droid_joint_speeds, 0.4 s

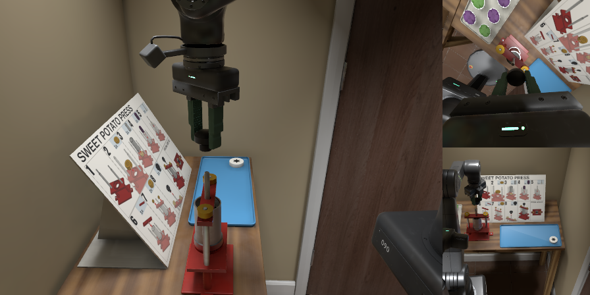R joints 6 27 86 0 66 132, 516 -117 295, 0 0 -100, 66 -75 0, 36. Torso joints 482. Base. Camera 511 359 498, -4 -90 -43, -100 5 0

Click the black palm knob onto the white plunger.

[-0.05, 0.00, 0.02, 0.00, -0.02, 0.07, 0.76, 0.000, 0.000, 0.000, 0.000]
